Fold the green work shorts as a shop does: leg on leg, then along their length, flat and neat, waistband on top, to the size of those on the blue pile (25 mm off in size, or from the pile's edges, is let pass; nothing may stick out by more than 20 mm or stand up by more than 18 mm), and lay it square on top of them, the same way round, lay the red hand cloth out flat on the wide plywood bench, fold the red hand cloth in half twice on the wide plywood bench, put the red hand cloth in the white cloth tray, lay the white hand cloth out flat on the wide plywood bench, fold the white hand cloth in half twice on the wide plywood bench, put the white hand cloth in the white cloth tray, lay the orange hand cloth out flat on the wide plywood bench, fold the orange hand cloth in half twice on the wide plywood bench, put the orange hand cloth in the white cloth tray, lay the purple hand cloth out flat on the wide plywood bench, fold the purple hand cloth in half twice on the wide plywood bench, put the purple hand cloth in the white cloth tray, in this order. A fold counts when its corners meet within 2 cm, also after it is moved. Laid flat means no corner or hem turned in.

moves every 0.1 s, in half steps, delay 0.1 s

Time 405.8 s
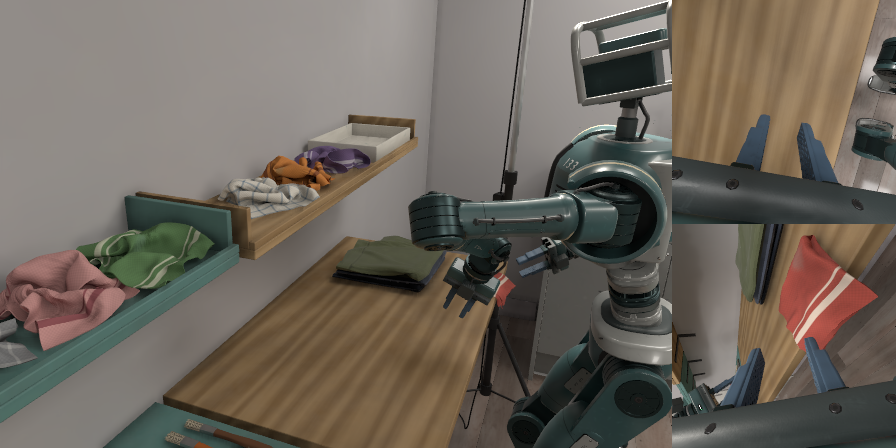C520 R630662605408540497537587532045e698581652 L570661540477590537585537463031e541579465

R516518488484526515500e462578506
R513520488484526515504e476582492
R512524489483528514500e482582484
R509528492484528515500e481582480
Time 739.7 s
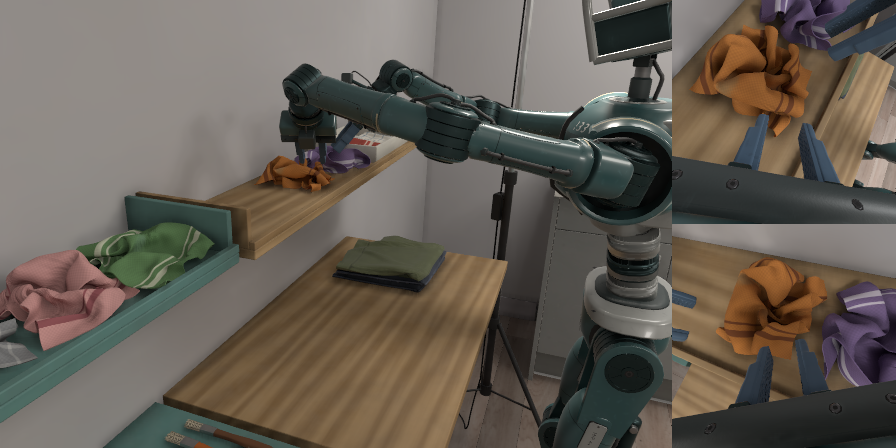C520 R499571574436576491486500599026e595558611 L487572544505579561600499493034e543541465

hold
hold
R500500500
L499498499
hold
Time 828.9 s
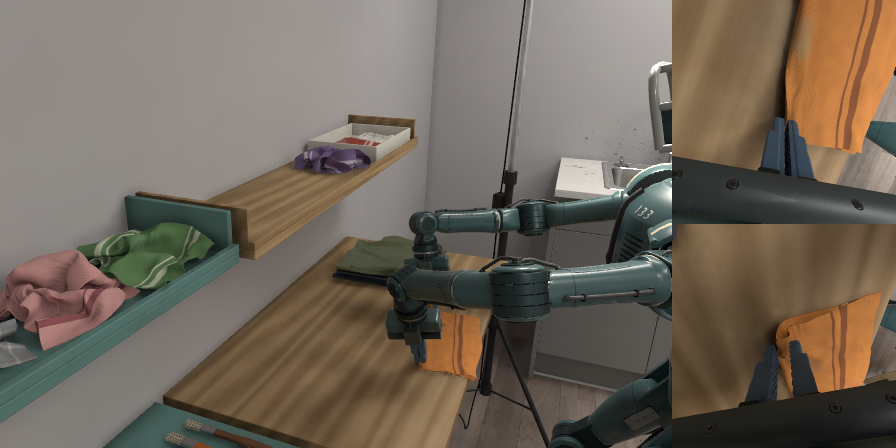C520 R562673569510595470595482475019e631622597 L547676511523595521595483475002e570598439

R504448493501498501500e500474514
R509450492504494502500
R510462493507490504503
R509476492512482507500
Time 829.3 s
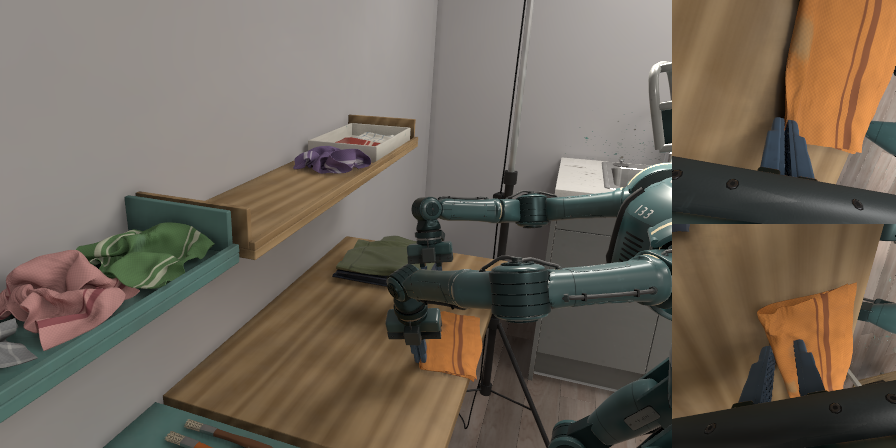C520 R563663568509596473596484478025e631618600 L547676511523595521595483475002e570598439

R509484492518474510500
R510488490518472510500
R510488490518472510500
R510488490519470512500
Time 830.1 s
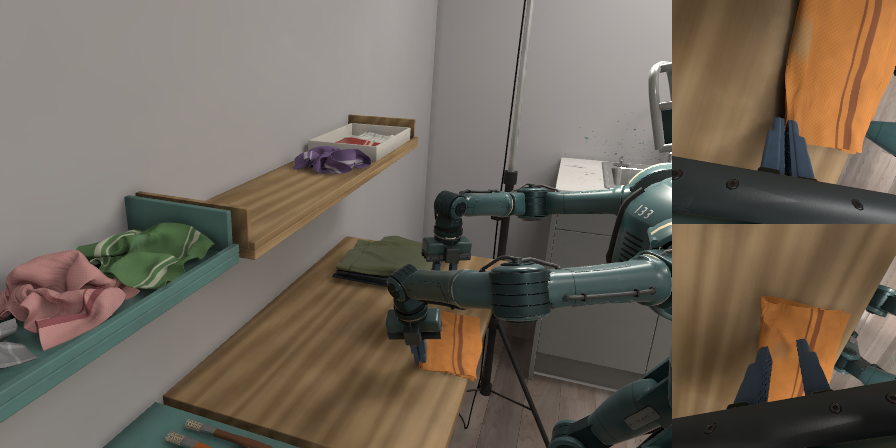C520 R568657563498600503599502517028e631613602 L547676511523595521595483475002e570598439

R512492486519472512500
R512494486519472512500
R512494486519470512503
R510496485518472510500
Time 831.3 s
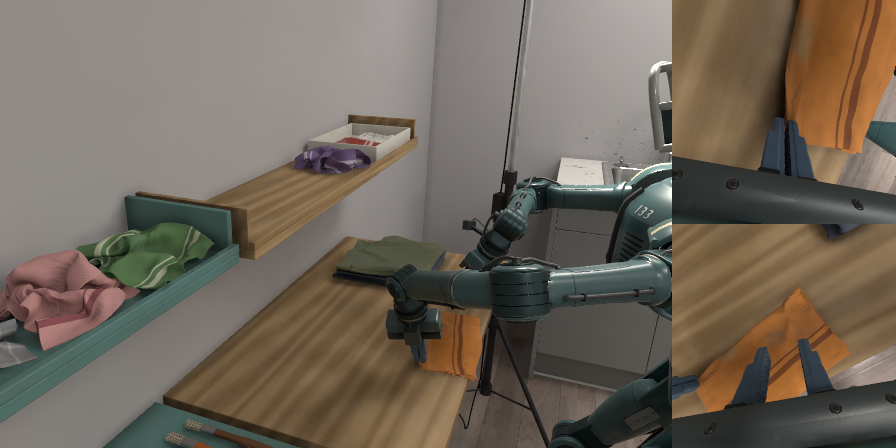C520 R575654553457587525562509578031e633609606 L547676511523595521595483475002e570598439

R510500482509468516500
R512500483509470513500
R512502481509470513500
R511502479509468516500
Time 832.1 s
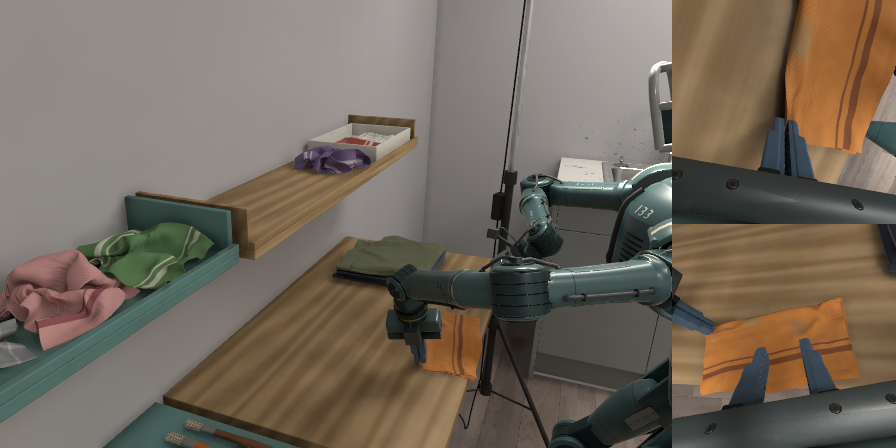C520 R580654544430571509516504599037e637608611 L547676511523595521595483475002e570598439

R511500476511470515500
R509502478519476512500
R511504479528484509500
R511506479532488508500
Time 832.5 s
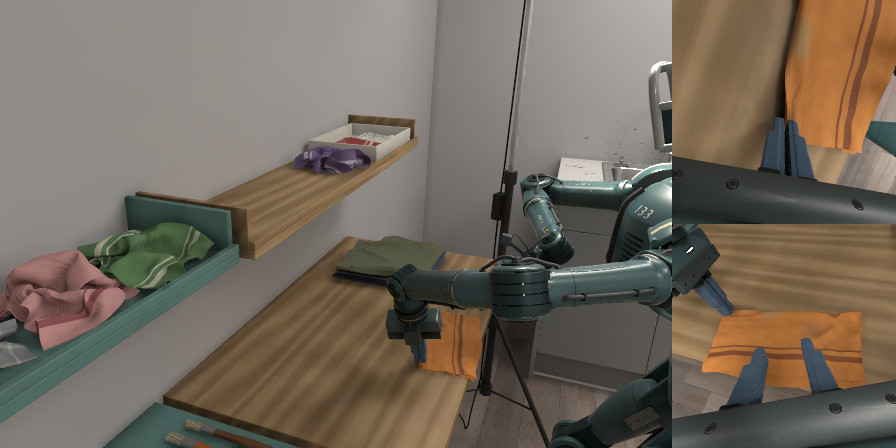C520 R583655539422563502496492600037e638608612 L547676511523595521595483475002e570598439

R509508478534490507503
R509510475534490507500
R508510473534490510500
R508510471534490510500
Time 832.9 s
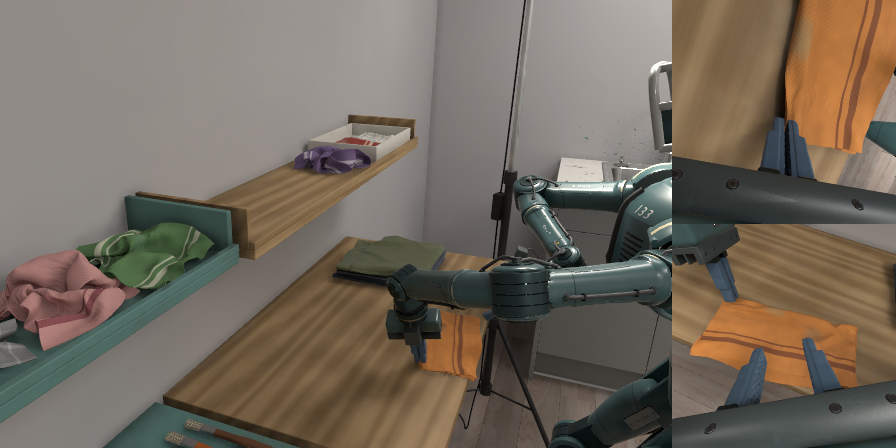C520 R585657534418556510489466594040e630607602 L547676511523595521595483475002e570598439

R508510471534490507500
R507514469534490507500
R505514468534490510500
R505516465534490510500
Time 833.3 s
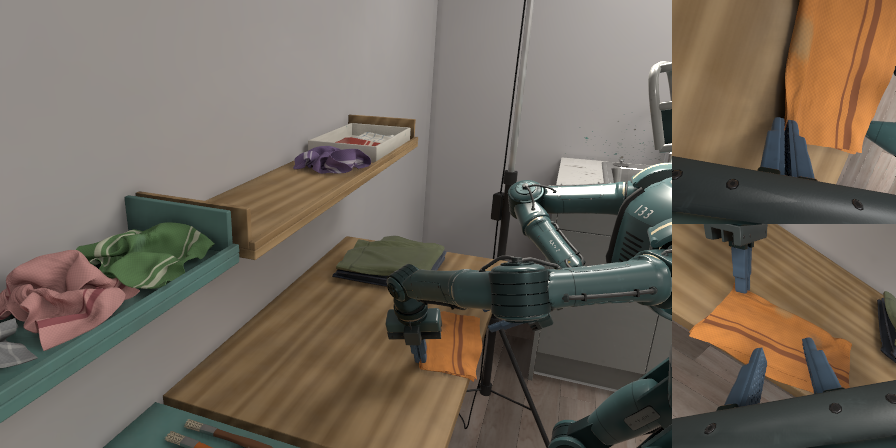C520 R586660527413547517485443580040e622607588 L547676511523595521595483475002e570598439

R505516465534490507503
R504518463534488507500
R503518462532488508500
R504518461532490508500e495522439
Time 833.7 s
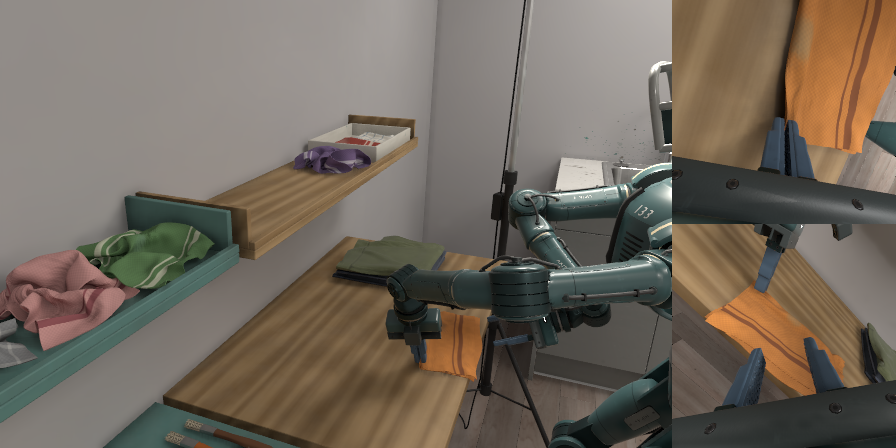C520 R587663519409536521483423561043e618608573 L547676511523595521595483475002e570598439

R504518463531490507500e504544458
R501512477520494503500e513558496
Re520564528
Re527568538
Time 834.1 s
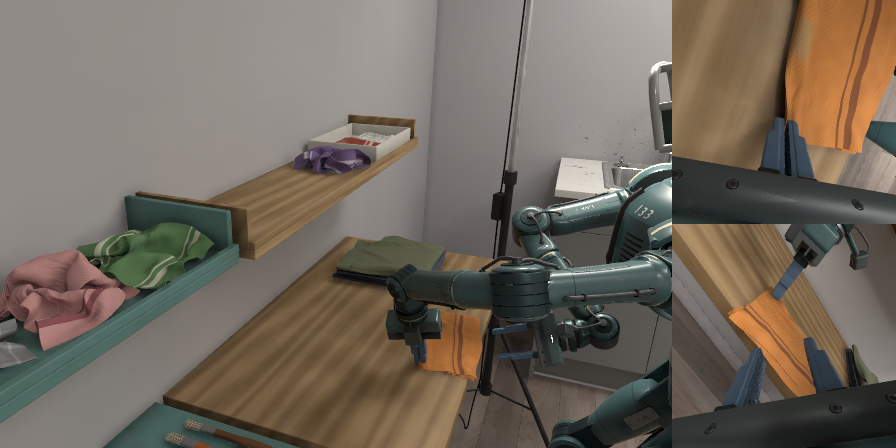C520 R588666513407528522484412545043e618617565 L547676511523595521595483475002e570598439

Re531568536
Re537568531
Re542568527
Re545566521
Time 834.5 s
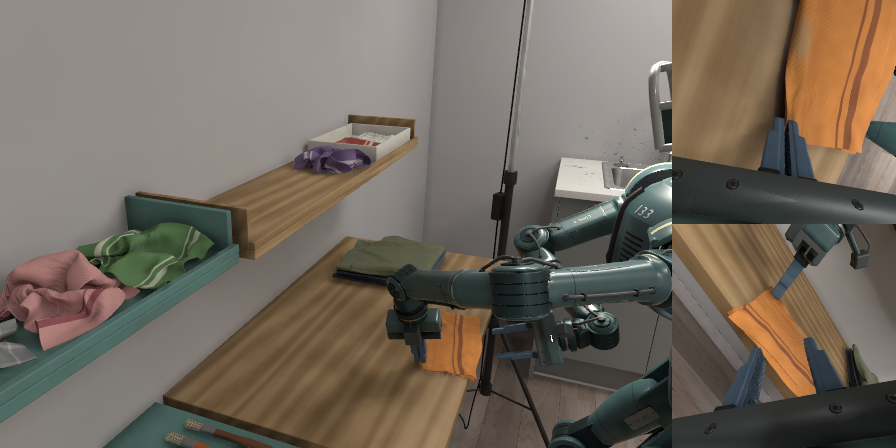C520 R588666513407529521484412545043e625632572 L547676511523595521595483475002e570598439

Re548564516
R501502499501498501500e546560509
R500508486513496505500e524534488
R501514472525492506500e501510469
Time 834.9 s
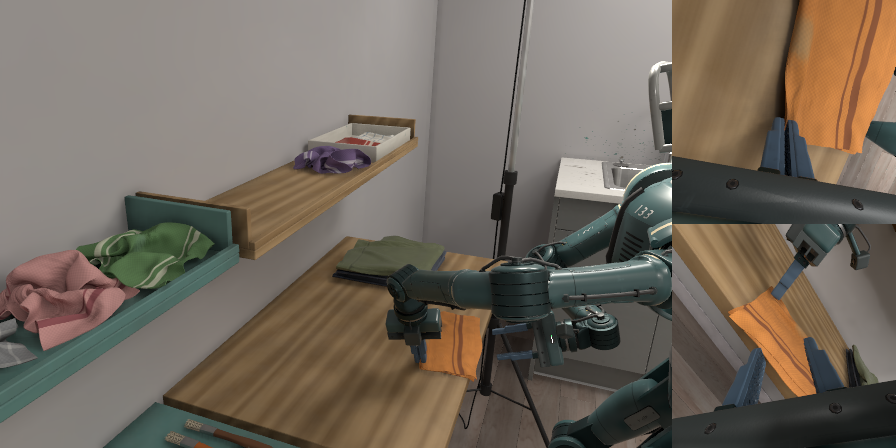C520 R588667513406528521484411544043e635646576 L548676511523595521595483475002e570598439

R501514469522492506500e493500469
R501510480514496503500
R500504492507498502500
hold
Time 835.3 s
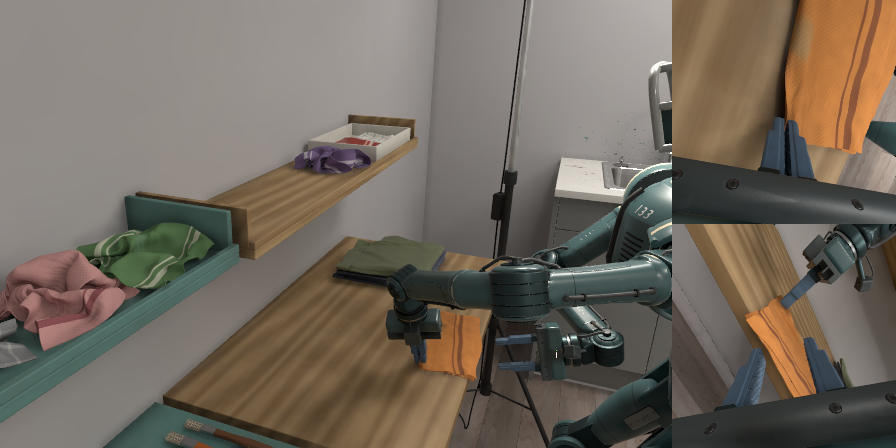C520 R588669507404521521486406530043e635647570 L547676511523595521595483475002e570598439

hold
hold
Re515516505
Re534534507
Re541540506
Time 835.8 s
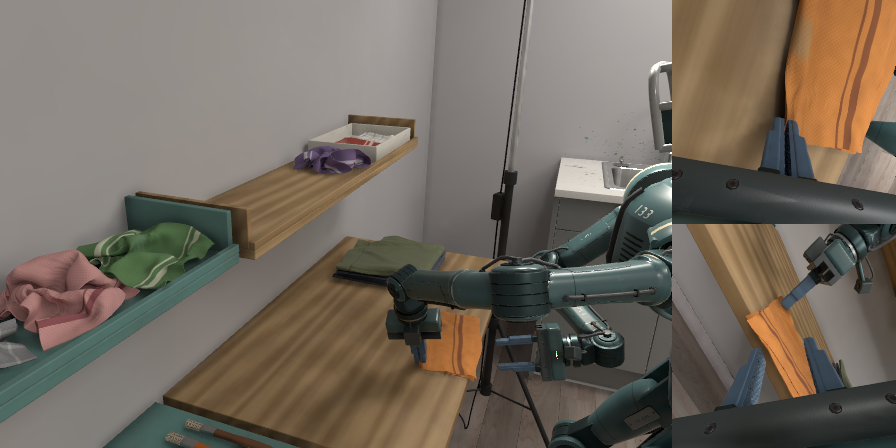C520 R588669507404521520486405529043e636649570 L547676511523595521595483475002e570598439

Re541538503
R500504500e531528498
R497508497504500502500e514512495
R495512494507500502500
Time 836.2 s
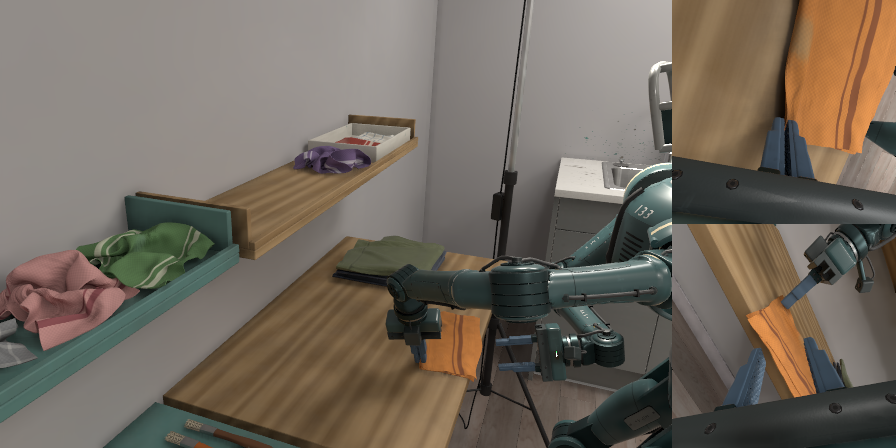C520 R588669507404521521486405529043e644656570 L547676511523595521595483475002e570598439

R492516488511500503500
R489520485514500503500
R488522487514500503500
R488522490514500503500
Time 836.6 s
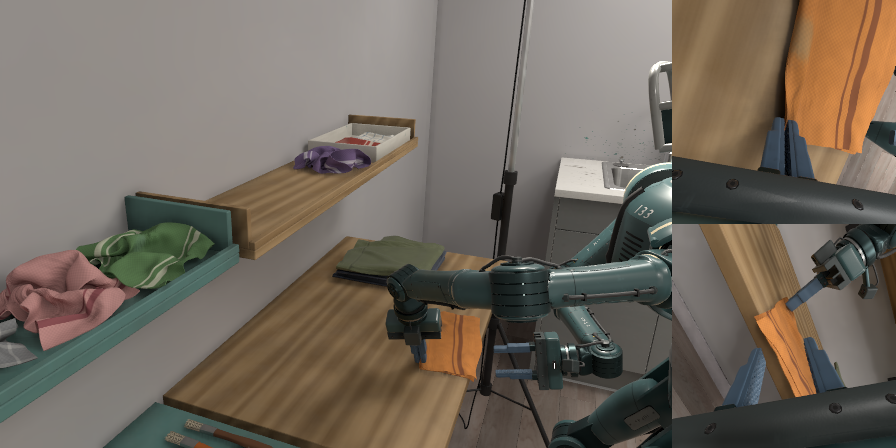C520 R586673505404517522488403521043e644657567 L547676511523595521595483475002e570598439

R485518492514500503497
R483516494513500505500
R483514497511502503500
R482514498510504502500
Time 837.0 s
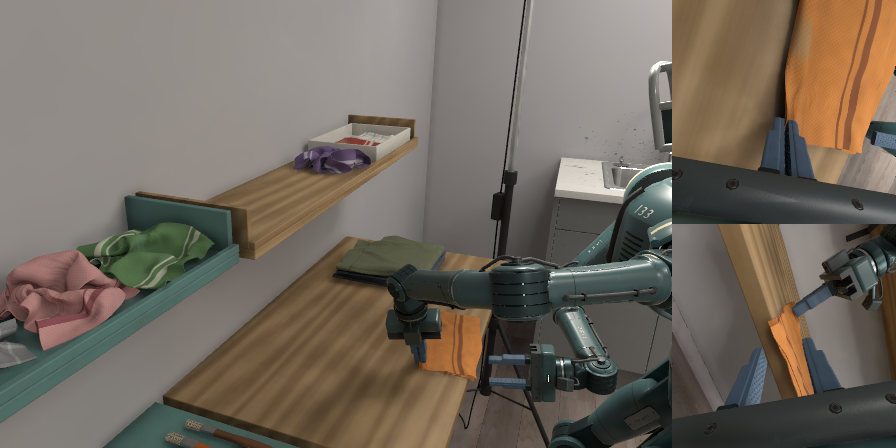C520 R583677503404511524491401511040e643656563 L547676511523595521595483475002e570598439

R477512499507504502497
R480510502507502502500
R486504502
R491502503
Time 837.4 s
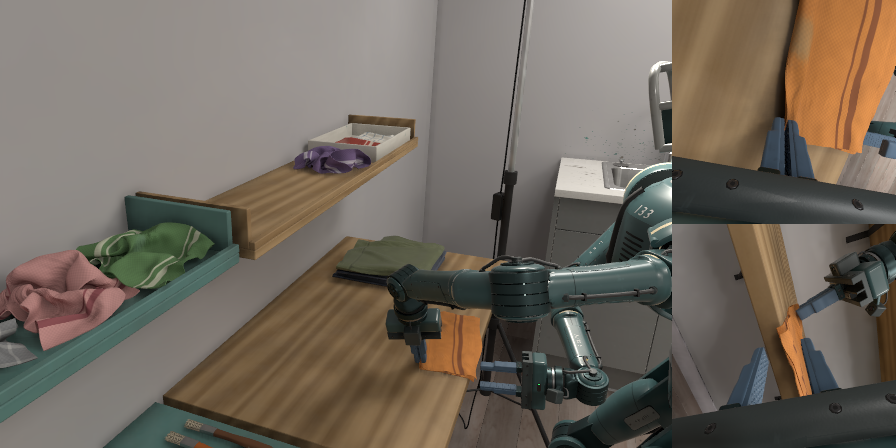C520 R578680503404508527493400505037e643656559 L547676511523595521595483475002e570598439

R496502501500502500500
hold
R501500499500500500500
hold
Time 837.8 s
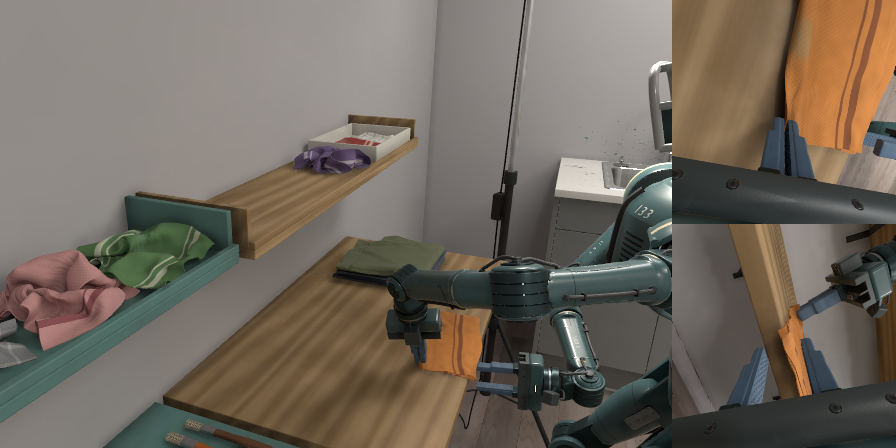C520 R577680503404507528493400504037e643656559 L547676511523595521595483475002e570598439

R499500501
R496498501501500501500
R494498503
R493498501
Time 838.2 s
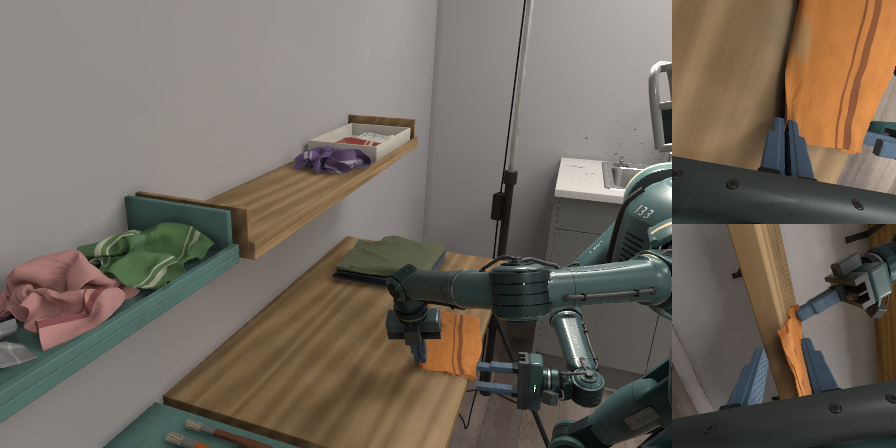C520 R577680504404507528494400503037e642656559 L547676511523595521595483475002e570598439

R491498503503500500500
R491498503504498502500
R491498503
R493498504
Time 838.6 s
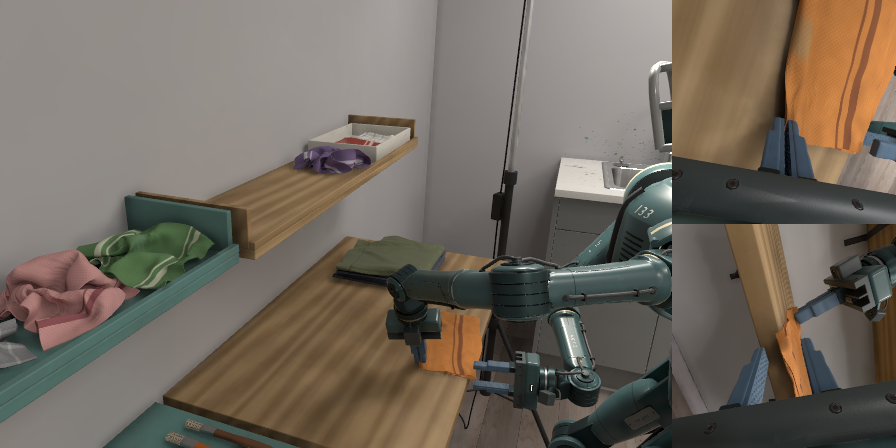C520 R575680504404506527495400502037e642655559 L547676511523595521595483475002e570598439

R496500501
hold
R500500500
hold
R500500500501500501463
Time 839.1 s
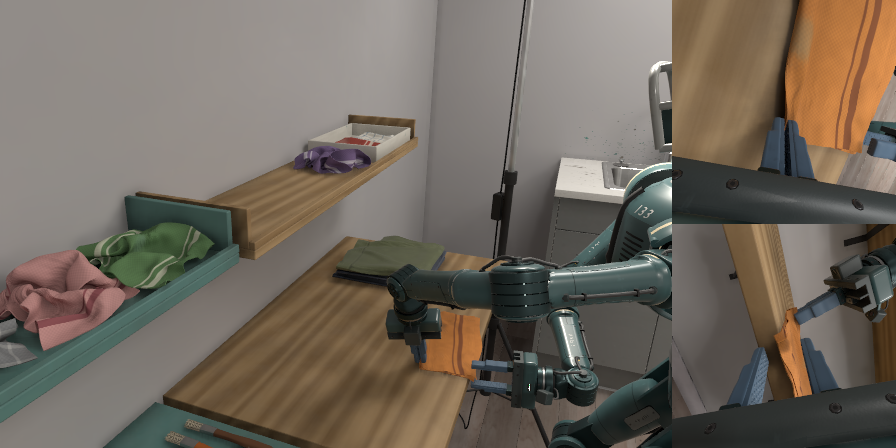C520 R574679504404505527495400502037e641655559 L547676511523595521595483475002e570598439

hold
R500500500500500500500
hold
hold
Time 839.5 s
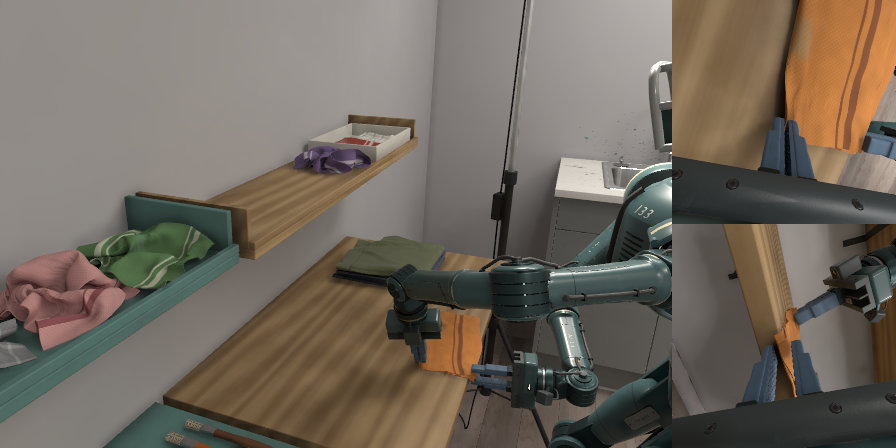C520 R574679504404505527495400501013e641655559 L547676511523595521595483475002e570598439

hold
hold
hold
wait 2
R501496501494500500500 L500496500500498500500
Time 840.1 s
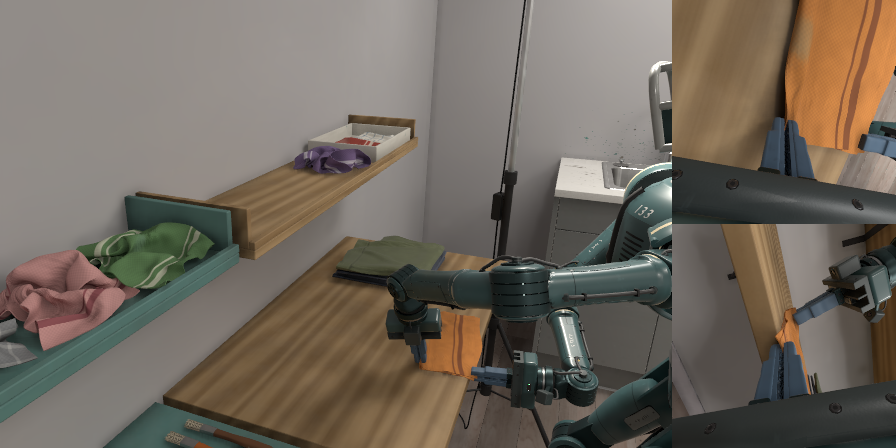C520 R574679504404505527496400501003e641655559 L547676511523595521595483475002e570598439

R500490503489502502500 L500492500499494501500
R501480507480502505500 L500484503497490503500
R503474509471502508500 L501478504497488503500
R502470511467504509500 L503474506496486504500
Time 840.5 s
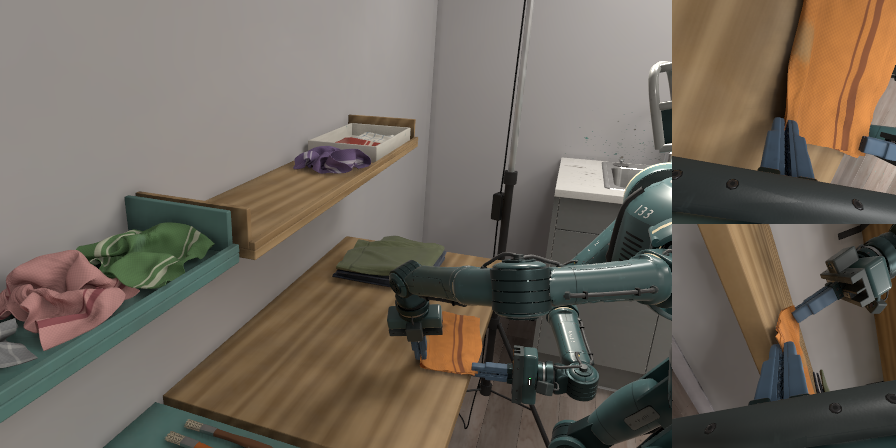C520 R574676505404506527498401513003e641655561 L548674512520596521597484481002e570596439

R504470513467504509500 L501474507496482504500
R504472513467504509500 L501474510494480503500
R504474513466504510500 L502474511493480504500
R504474513466502510500 L505474514493480504500
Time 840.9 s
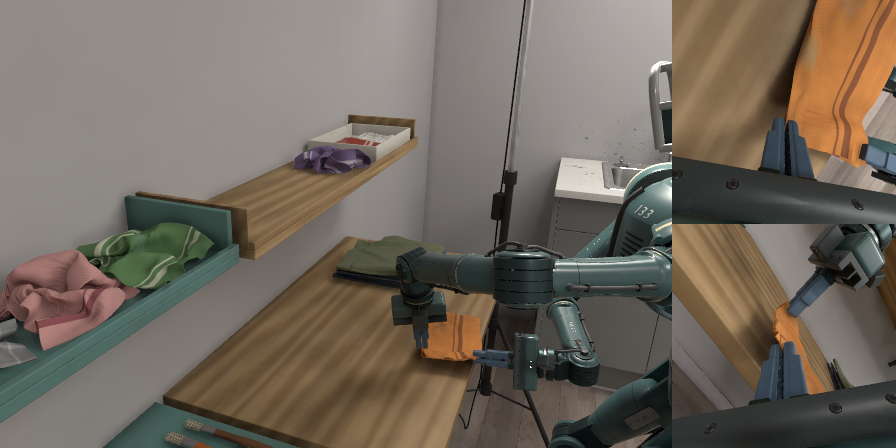C520 R575670508404507529505408538003e643655564 L548668514515597519599486495002e570592439

R505476514466502510500 L505474514493478504500
R505478514467504509500 L505478514493480504500e501472516
R504480516467504509500 L504480516493480504500
R505482517469504510500 L504480519493476504500
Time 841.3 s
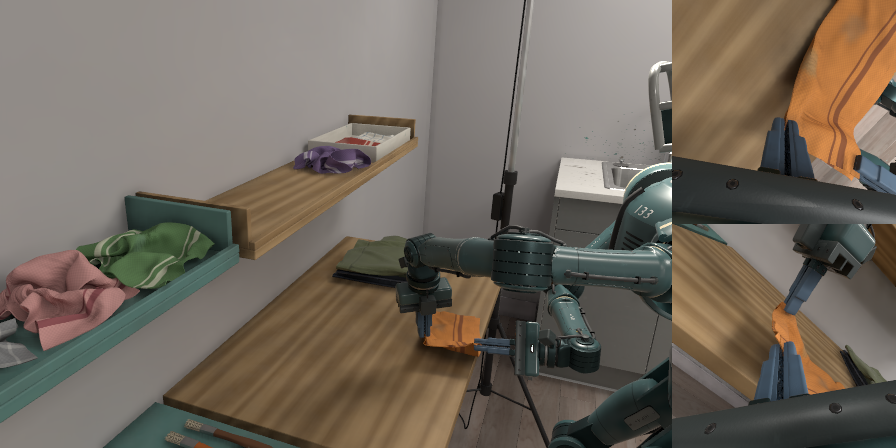C520 R576664511405508529512421560003e645657568 L549662517509598516599490511002e570586441

R505482517467504512500 L505480520491474503500
R506482519466504510500 L506482519491474503500
R506482521464504509500 L506482521491474503500
R505484520467504509500 L506484524489474502500
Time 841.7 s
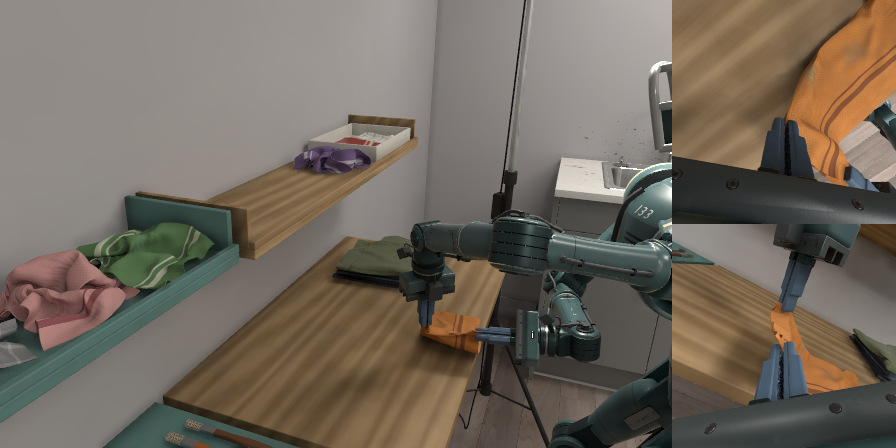C520 R577660515405508529519440578003e647658571 L550658521504599511595493531002e571582447

R505486520467504509500 L505486523489474502500
R505488520466504510500 L505488523491474503500
R506490521466504510500 L506490521491474503500
R506490521467504509500e512504516 L506492524494474500500
